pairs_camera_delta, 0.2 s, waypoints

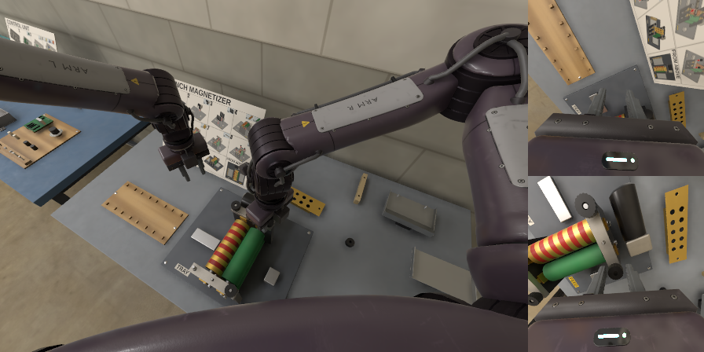R 15 120 568, 0 58 81, 70 -58 41, 36. L -204 -8 632, 0 58 81, 85 -43 31, 36. Base. Camera 1510, 0 -59 -81

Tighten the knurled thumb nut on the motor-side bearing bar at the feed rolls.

R: rotation rx=+0.0 ry=-15.6 rz=-21.5 | L: position x=+0 y=+0 z=+0 rotation rx=-0.3 ry=+0.7 rz=+0.4 | base forward=+0 left=+0 turn_left=+0.1
